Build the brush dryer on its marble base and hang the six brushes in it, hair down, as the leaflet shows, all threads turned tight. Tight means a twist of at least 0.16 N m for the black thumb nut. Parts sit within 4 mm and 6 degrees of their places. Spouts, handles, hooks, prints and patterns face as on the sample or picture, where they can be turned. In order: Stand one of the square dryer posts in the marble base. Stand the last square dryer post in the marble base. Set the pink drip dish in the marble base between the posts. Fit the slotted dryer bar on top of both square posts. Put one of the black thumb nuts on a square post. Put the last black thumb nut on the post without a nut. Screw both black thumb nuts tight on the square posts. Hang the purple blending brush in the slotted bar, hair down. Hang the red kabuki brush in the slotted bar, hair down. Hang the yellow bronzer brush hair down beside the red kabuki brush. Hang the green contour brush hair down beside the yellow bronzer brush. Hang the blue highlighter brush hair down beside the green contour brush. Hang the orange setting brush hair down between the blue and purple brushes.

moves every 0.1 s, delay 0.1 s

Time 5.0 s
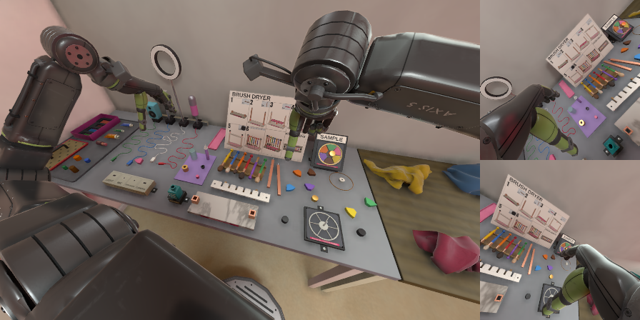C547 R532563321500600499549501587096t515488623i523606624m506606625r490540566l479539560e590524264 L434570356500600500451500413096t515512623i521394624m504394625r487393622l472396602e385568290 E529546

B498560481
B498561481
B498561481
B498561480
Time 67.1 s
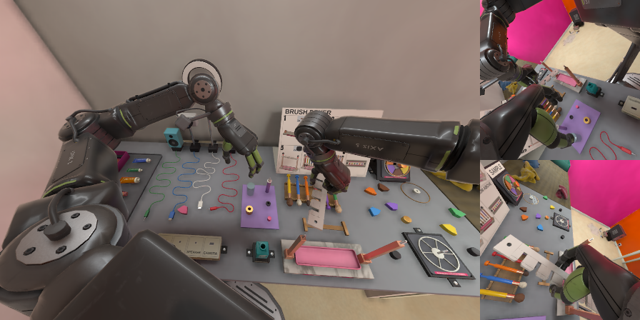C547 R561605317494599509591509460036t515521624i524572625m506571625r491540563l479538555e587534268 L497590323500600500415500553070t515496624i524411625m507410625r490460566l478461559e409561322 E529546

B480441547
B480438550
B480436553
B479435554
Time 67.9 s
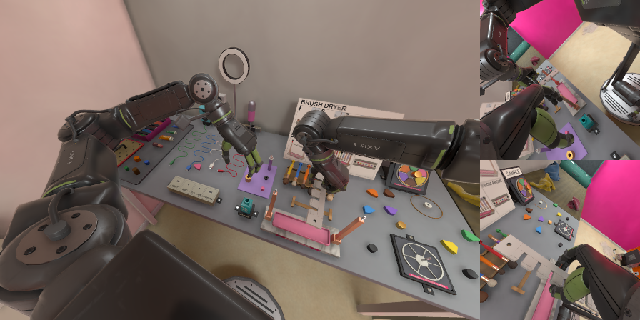C547 R560605319494599509591509460036t515521624i524572625m506571625r491540563l479538555e586535270 L496590324500600500415499553070t515496624i524411625m507410625r490460566l478461559e408561323 E529546

B484453539
B486460533
B489468526
B492477519
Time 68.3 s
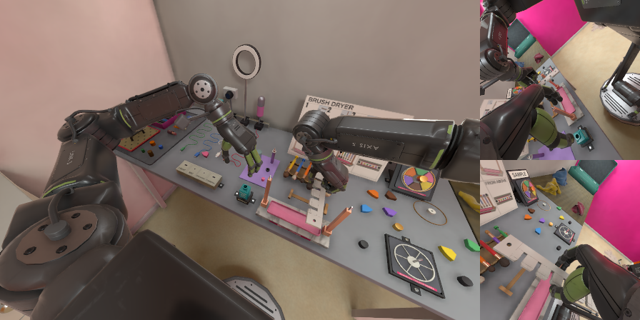C547 R560606319494599509591509460036t515521624i524572625m506571625r491540563l479538555e584535271 L496590324500600500415499553070t515496624i524411625m507410625r490460566l478461559e407561325 E529546

B495487511
hold
hold
hold
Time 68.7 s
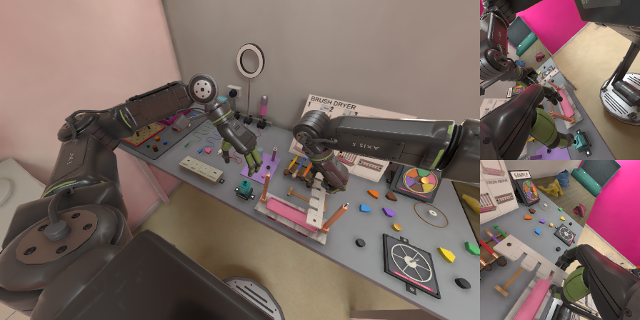C547 R560606318494599508591509460036t515521624i524572625m506571625r491540563l479538555e585535269 L496590324500600500415499553070t515496624i524411625m507410625r490460566l478461559e408561322 E529546

hold
hold
hold
hold
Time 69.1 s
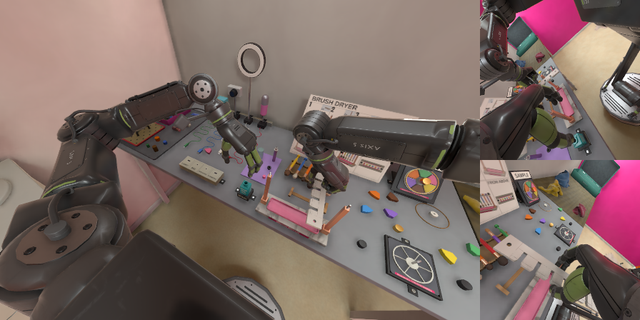C547 R561605318494599508591509460036t515521624i524572625m506571625r491540563l479538555e586534269 L496590323500600500415500553070t515496624i524411625m507410625r490460566l478461559e408561322 E529546

hold
hold
R499498499500495500500
R499497498500490500500
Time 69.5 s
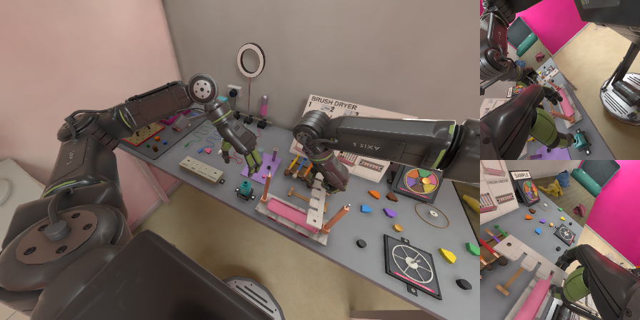C547 R560605318494599508592509462036t515521624i524572625m506571625r491540563l479538555e586534269 L496590323500600500415500553070t515496624i524411625m507410625r490460566l478461559e408561322 E529546

R499495498500486500500
R498495499500483501500
R497495499500482501500
R497495499500482500500
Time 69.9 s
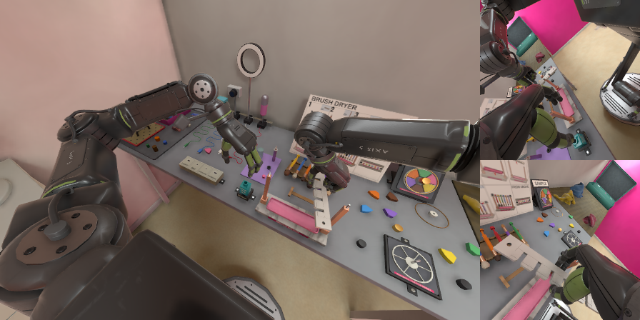C547 R559604318491599506598510485036t515521624i524572625m506571625r491540563l479538555e588532267 L496590323500600500415500553070t515496624i524411625m507410625r490460566l478461559e408561322 E529546

R497495499500482500500
R496495499499482500500
R494494498499482500500
R493493497500482499500
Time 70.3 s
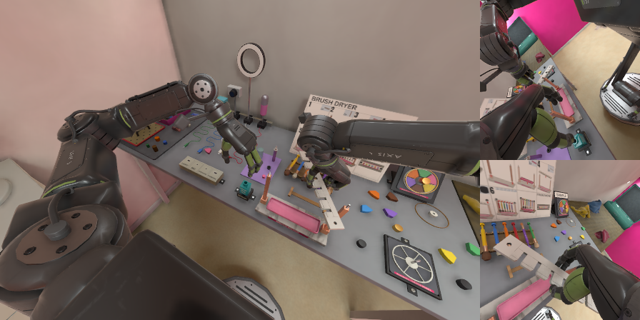C547 R557602318490599503599509512036t515521624i524572625m506571625r491540563l479538555e590530264 L496590323500600500415500553070t515496624i524411625m507410625r490460566l478461559e408561322 E529546

R491492496500482499500
R490491496500482499500
R490492497500482499500
R492493497500482498500
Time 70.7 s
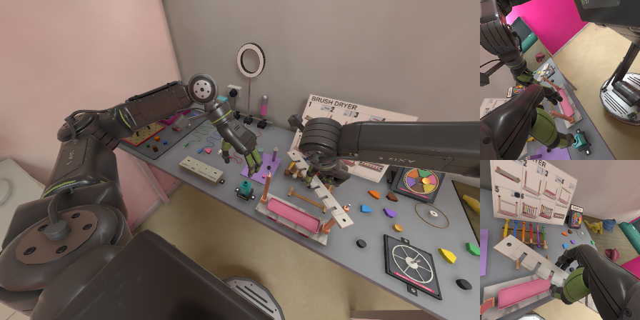C547 R553599317492600500592508539036t515521624i524572625m506571625r491540563l479538555e592527262 L496590324500600500415500553070t515496624i524411625m507410625r490460566l478461559e408561322 E529546

R494495497500482498500
R495496497500482498500
R496497497501482499500
R498497498501482499500
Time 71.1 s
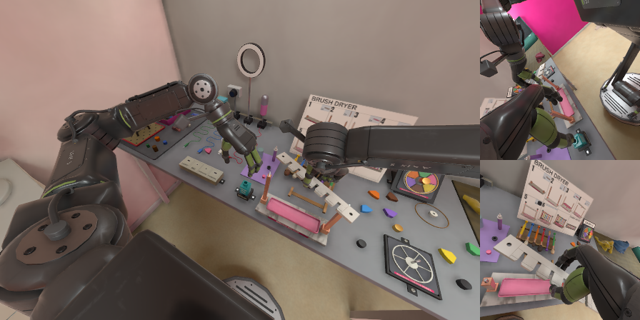C547 R551598316495600499578505562036t515521624i524572625m506571625r491540563l479538555e594526260 L496590324500600500415500553070t515496624i524411625m507410625r490460566l478461559e408561322 E529546

R499498498500482498500
R499499498500482498500
R498501498501482498500
R498504498501484498500
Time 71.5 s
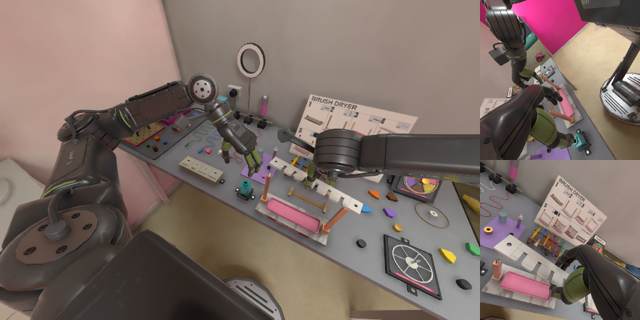C547 R550598316497600498561503579036t515521624i524572625m507571625r491540563l479538555e597526257 L496590324500600500415500553070t515496624i524411625m507410625r490460566l478461559e408561322 E529546

R498509497500489499500
R499510498500494500500
R500506498500497500500
hold
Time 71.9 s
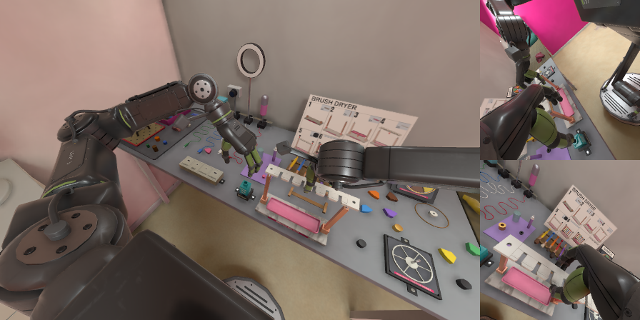C547 R549602316499600498549502587036t515521624i524572625m507571625r491540563l479538555e599528256 L496590324500600500415500553070t515496624i524411625m507410625r490460566l478461559e408561322 E529546

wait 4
R501499499
hold
R501499499
hold
hold
